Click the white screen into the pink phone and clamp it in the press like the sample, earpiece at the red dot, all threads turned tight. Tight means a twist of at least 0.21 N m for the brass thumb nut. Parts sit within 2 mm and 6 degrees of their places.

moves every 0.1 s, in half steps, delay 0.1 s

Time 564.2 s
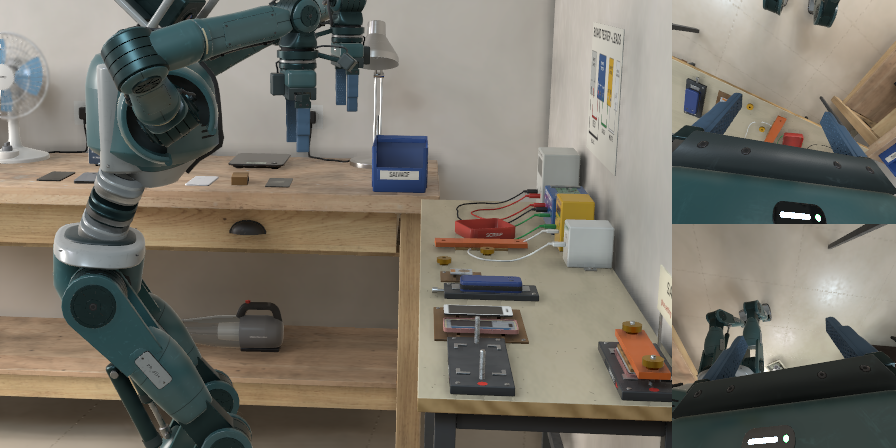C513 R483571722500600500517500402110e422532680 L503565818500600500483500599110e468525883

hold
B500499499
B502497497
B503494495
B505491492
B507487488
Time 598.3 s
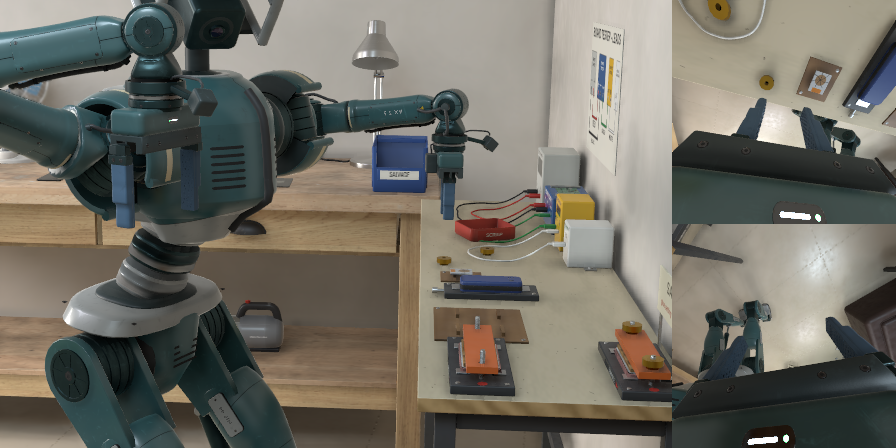C513 R447571574500600500450500413110e373533581 L554616795500600499503499400048e480571812

L501554522502492500500e494506499
L499550508e496508499
L500538502
L500524500
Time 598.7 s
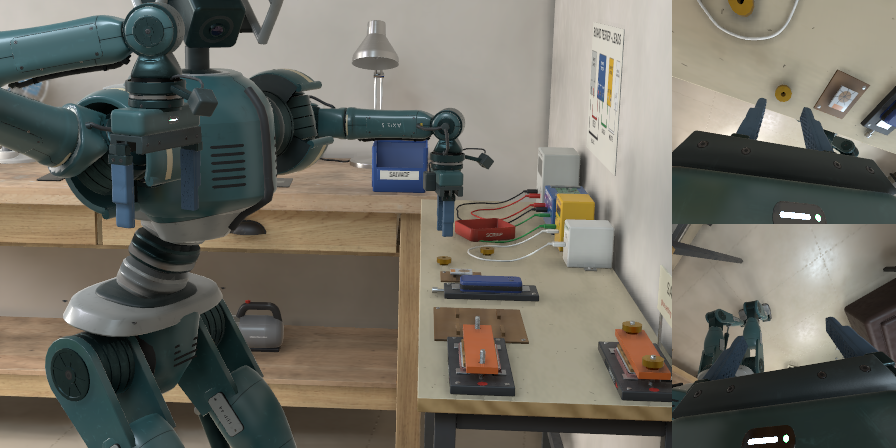C513 R447571574500600500450500413110e373533581 L554627799500600500508500400048e479572812

hold
hold
hold
L500514502500496500495
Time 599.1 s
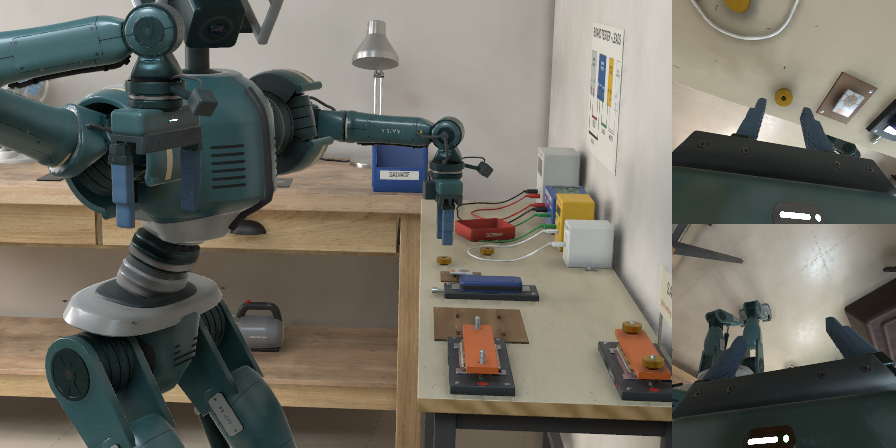C513 R447571574500600500450500413110e373533581 L554629799500600500508500400048e480572812

L500528502502490500492
L500538502502490500500
L500540500500494498500e500510498
L500532500500496498500
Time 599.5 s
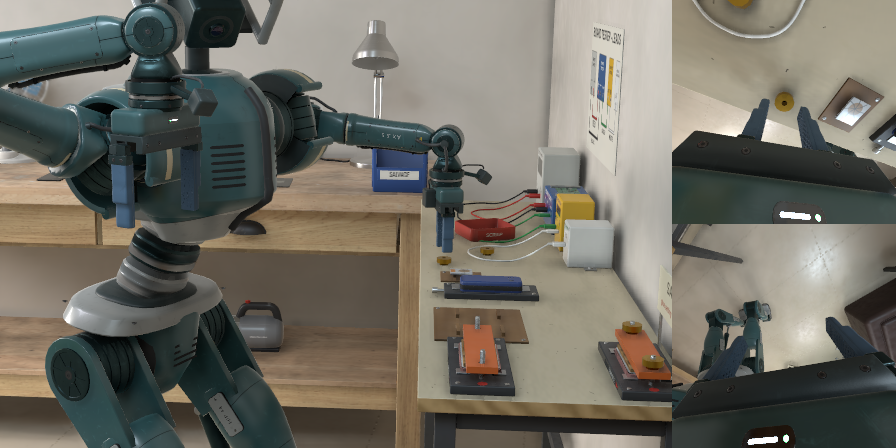C513 R447571574500600500450500413110e373533581 L554634799500600501513501401040e480572812

L500522500
hold
hold
L500500500
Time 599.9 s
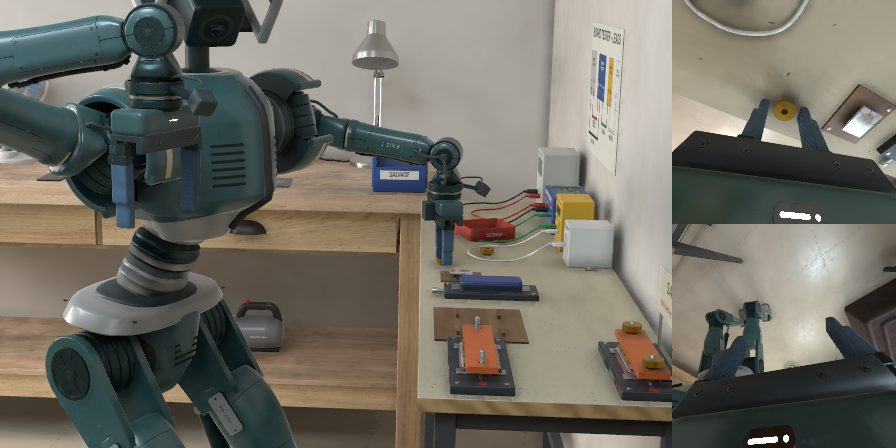C513 R447571574500600500450500413110e373532581 L554640799501600501515500401040e480573812

L500500500
L500500500500500500480
hold
hold
hold
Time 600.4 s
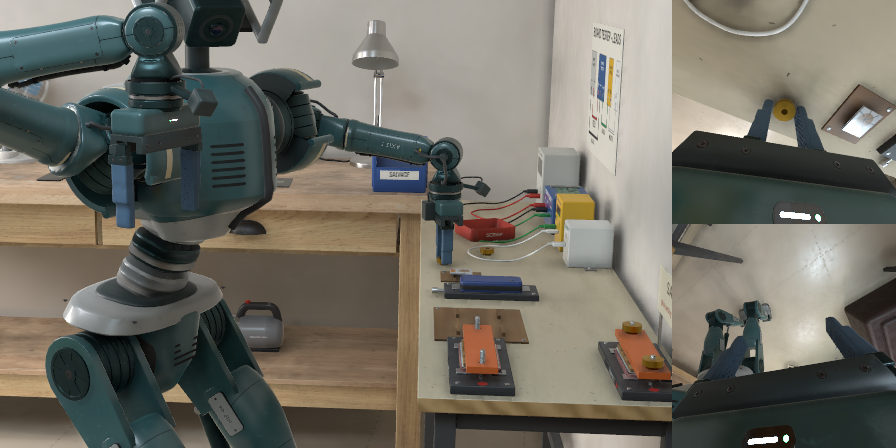C513 R447571574500600500450500413110e373532581 L554640799501600501515500401028e480573812

L500496500
L500480500
L500458500
L501432496e498498500
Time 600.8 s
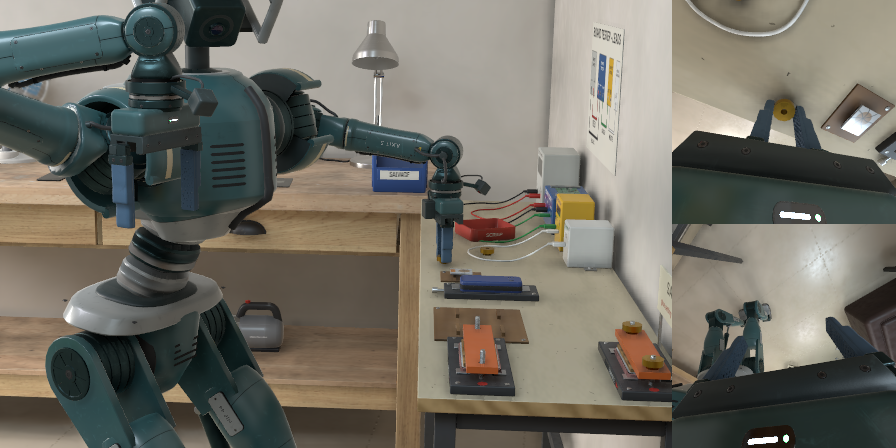C513 R447571574500600500450500413110e373532581 L554638800501600501515500401028e480573812

L502414488500498502500e502496502
L500412462498492502500e514496500
L500422431498484502500
L501448401500476500500
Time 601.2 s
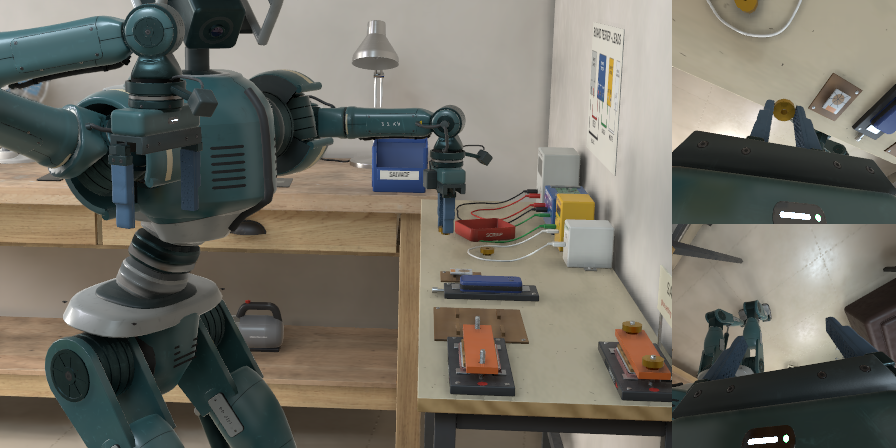C513 R447571574500600500450500413110e373533581 L554621796501600500518500402028e480572812

L500478379500472500500e548492497
L501494370498472500500e562490493
L501498370498470500500e575484487
L499500369498470502500e586476481
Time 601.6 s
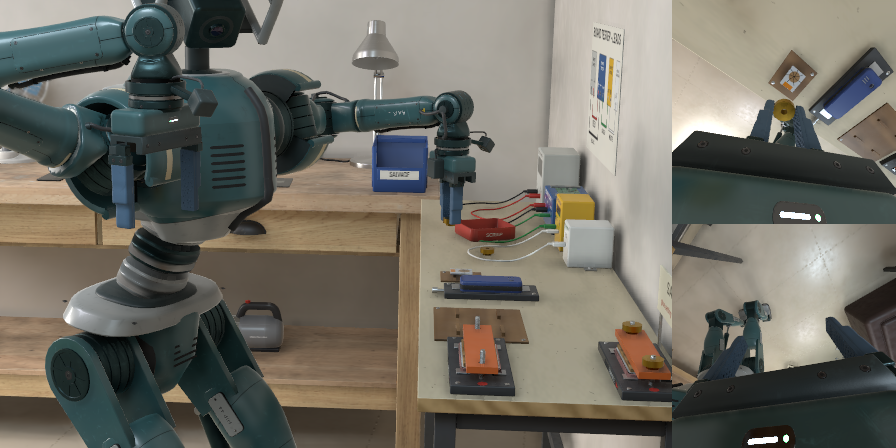C513 R447571574500600500450500413110e373533581 L554614771501600501537500407028e491570811

L499500371498470500500e595474470
L501500368498470500500
L501500370498470500500
L499502371500470500500
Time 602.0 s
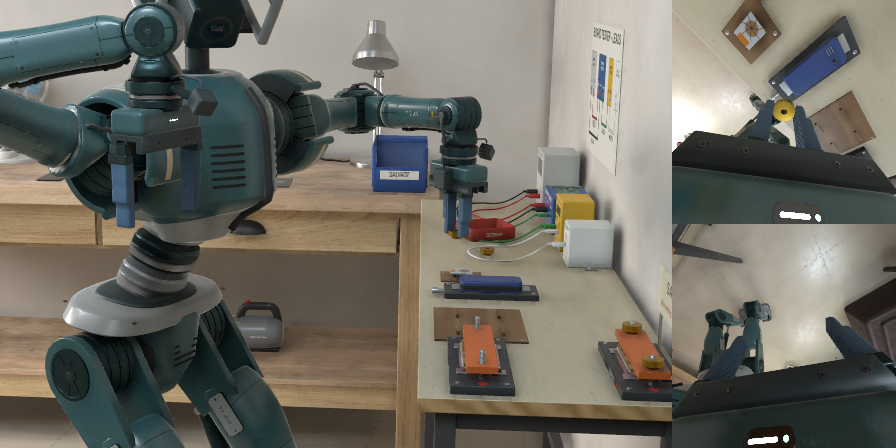C513 R447571574500600500450500413110e373532581 L554614739501600500559500419028e517562801

L501500368500470500500
L501500368498470500500e599462404
L501500370498470500500e588466398
L503498370498468498500e578472385
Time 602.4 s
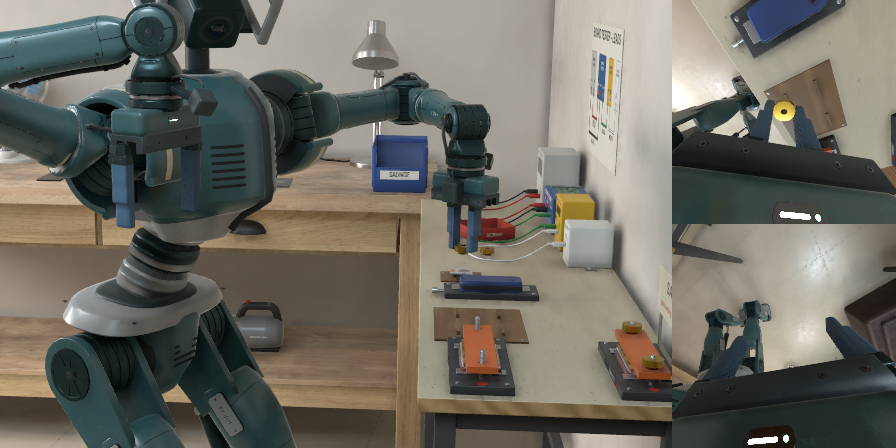C513 R447571574500600500450500413110e373533581 L553614711501600501575500434028e540555781

L501500368498470500500
L501500370498470500500
L501502374498470498500
L504506388498474498500
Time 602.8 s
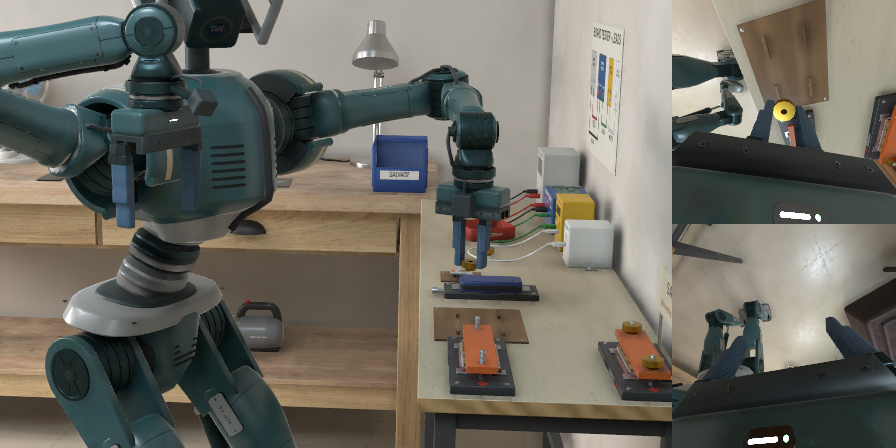C513 R447571574500600500450500413110e373533581 L553614686500600500587500451028e550552761

L502514407498478500500
L502532435498484500500
L502546461500492498500
L503544481500496498500
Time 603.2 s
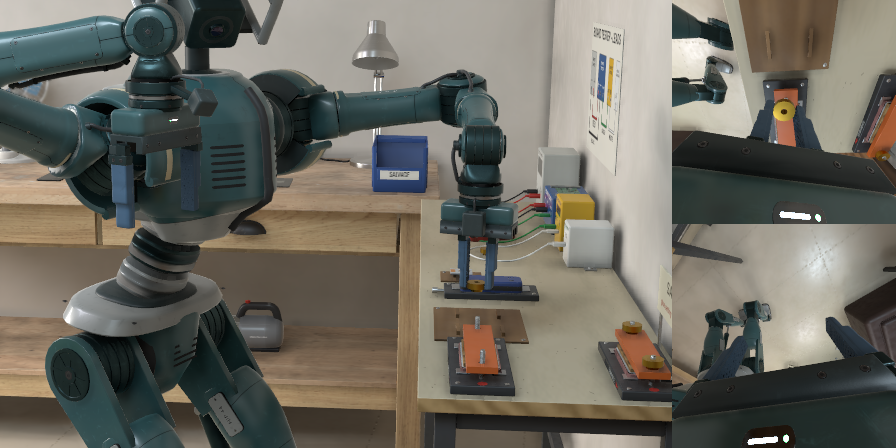C513 R447571574500600500450500413110e373533581 L553618665500600500594500466028e554553740

L503532493e501506494
L502516500
hold
hold
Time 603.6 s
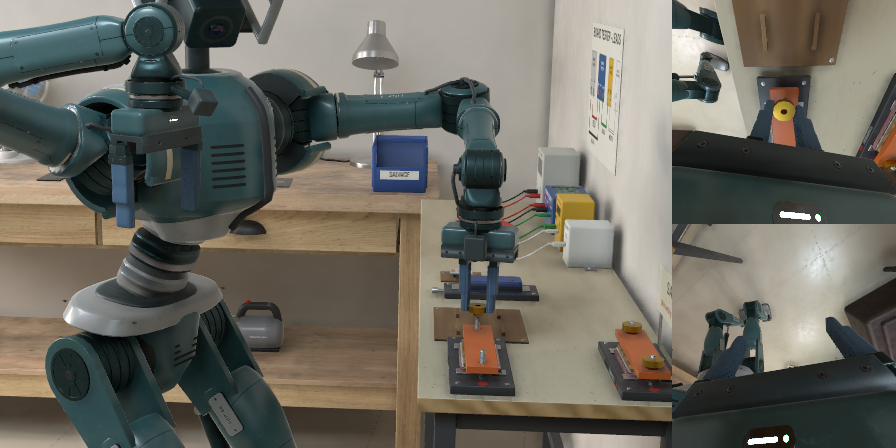C513 R447571574500600500450500413110e373532581 L553625663501600500595499468028e555555737

hold
L500504500500498500500
L500508500502496502500
L500514500
L500516500
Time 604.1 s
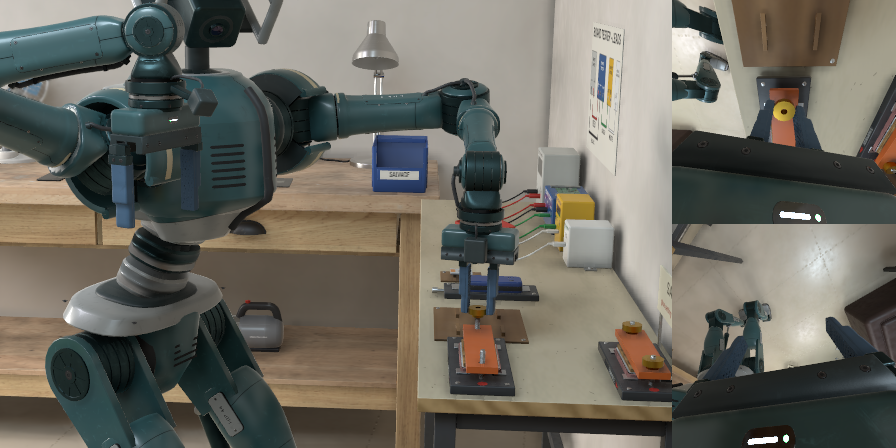C513 R447571574500600500450500413110e373533581 L553626663500600501595500469028e555556736

L498516500
L500514500
L500508500
hold
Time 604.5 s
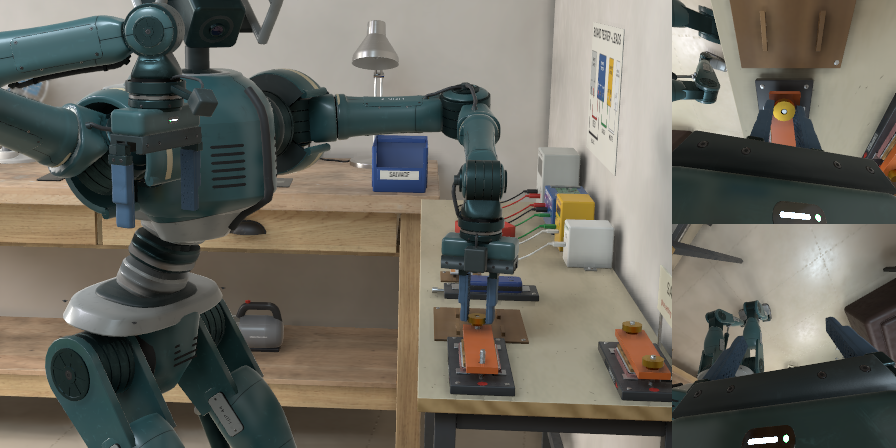C513 R447571574500600500450500413110e373532581 L553629663500600501595500469028e555557736

L500502500500500500504
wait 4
L500502500500548500500
L500502500500594500500
L500502500500610502500
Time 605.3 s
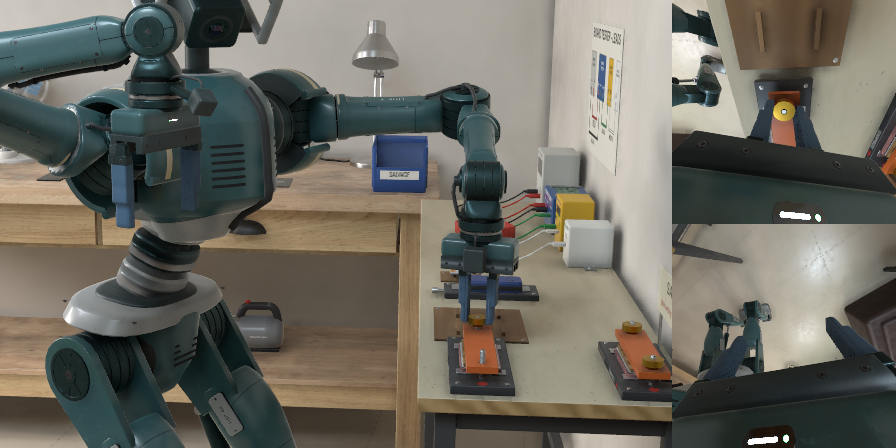C513 R447571574500600500450500413110e373533581 L553629663500600501590500456028e555557736

L500502500500610502500
L500502500500610502500e500500500
L500502500500612500500
L500502500500610500500
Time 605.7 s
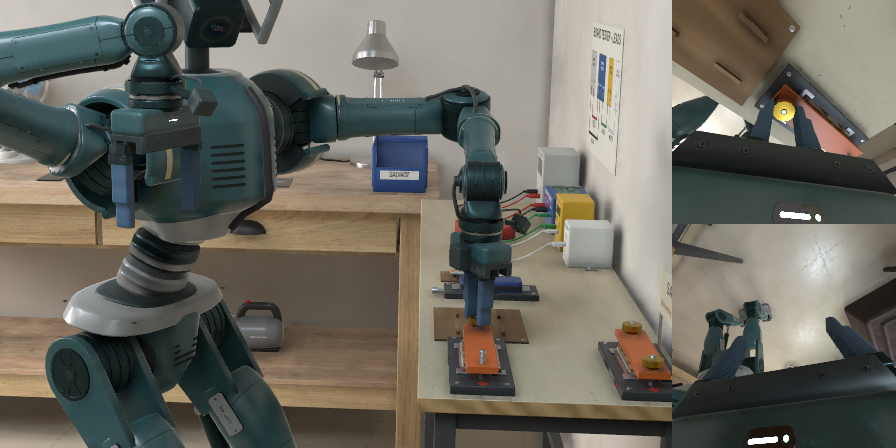C513 R447571574500600500450500413110e373533581 L553629663500600501528501404027e555558736

L500502500500610502500
L500502500500610502500e500500500
L500502498500610502500
L500502498500610502500
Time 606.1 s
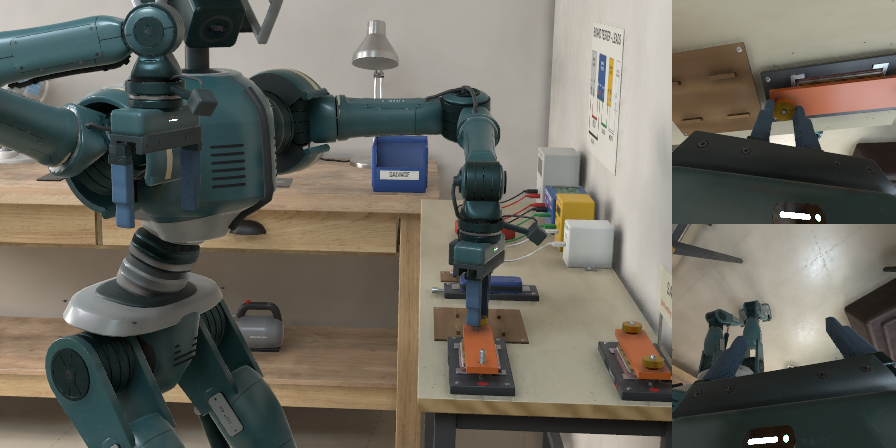C513 R447571574500600500450500413110e373532581 L553629663501600501439501420027e555558736

L500502498498610502500
L500502498498612502500e500496498
L500502498500612502500
L500502498500610502500
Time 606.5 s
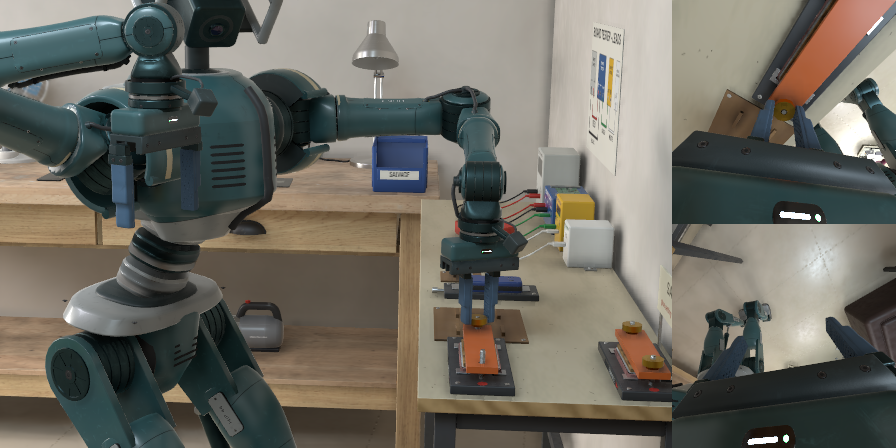C513 R447571574500600500450500413110e373532581 L553629663501600501400501492027e555558736

L500502498500610502500
L500502498498610502500
L500500498500610502500
L500500498500610502500
